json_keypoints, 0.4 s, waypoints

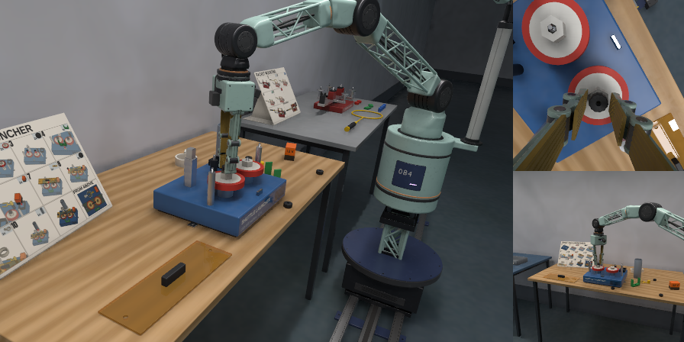R 985 -441 163, 0 1 -100, 63 77 0, 37. Base. Camera 1953 96 570, -85 -39 -36, -45 89 9
{"arm": {"points": [984.9, -441.8, 283.2, 966.6, -463.1, 163.1, 1002.9, -418.9, 163.3]}, "base": [0.0, 0.0, 0.000]}

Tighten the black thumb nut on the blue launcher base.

{"arm": {"points": [985.1, -441.0, 285.3, 984.5, -469.3, 165.2, 985.8, -412.0, 165.3]}, "base": [0.4, 0.1, 0.000]}
